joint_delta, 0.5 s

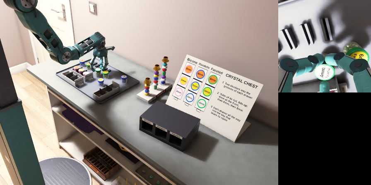R joints -4 20 78 27 -68 136, 542 80 900, 0 0 -100, -71 -71 0, 33, tips 0 -10 152, 9 5 152, -47 27 153. Torso joints 805. Base. Camera -388 -1073 1728, 62 54 -57, 68 -74 3

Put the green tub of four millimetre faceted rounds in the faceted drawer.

R499495498501507497495t500500500i499500500m510494499 B500500500
